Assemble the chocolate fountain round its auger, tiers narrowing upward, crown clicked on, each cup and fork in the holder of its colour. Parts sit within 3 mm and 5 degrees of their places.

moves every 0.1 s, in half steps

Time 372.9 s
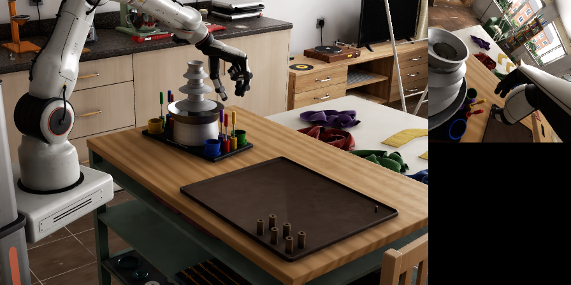C521 R517648744519597486584492554040t521536677i533597678m509597678r486557594l469555584e420549655

hold
hold
hold
hold
hold
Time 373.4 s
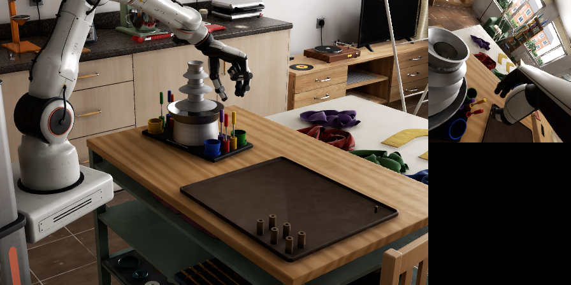C521 R517648744519597485584492554040t521536677i533597678m509597678r486557594l469555584e420549655

hold
hold
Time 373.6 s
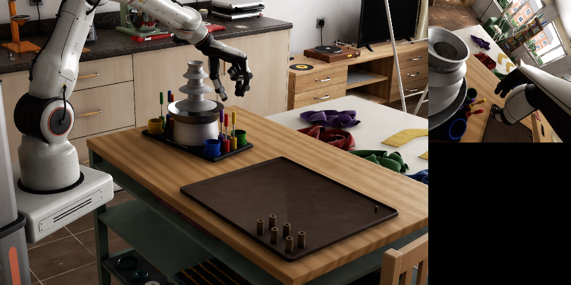C521 R517648744519597485584492554040t521536677i533597678m509597678r486557594l469555584e420549655

hold
hold
hold
hold
hold
hold
hold
hold
hold
hold
hold
R500498497
done
